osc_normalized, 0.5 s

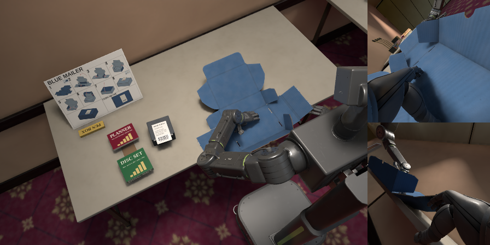R 317 -269 779, 64 51 -58, 45 37 81, 62, tips 13 2 104, 18 77 105, 3 76 105, -11 77 102, -23 78 91. L 430 33 758, 1 -2 -100, -6 100 -2, 81, tips 13 31 89, 18 -110 89, 3 -109 91, -11 -111 87, -26 -105 71. Base. Camera -138 546 2112, 48 -15 -87, -43 -90 -9

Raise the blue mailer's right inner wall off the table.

[0.105, 0.108, 0.286, -0.210, 0.172, 0.487, -0.55, 0.000, 0.000, 0.000, 0.000, 0.000, 0.000, 0.000, 0.002, 0.007, 0.000, 0.000, 0.000, 0.000, 0.000, 0.000, 0.000, 0.000, 0.000, 0.000, 0.000, 0.000, -1.00, 0.000, 0.000, 0.000, 0.000, 0.000, 0.000, 0.007, -0.003, 0.008, 0.000, 0.000, 0.000, 0.000, 0.000, 0.000, 0.000, 0.000, 0.000]
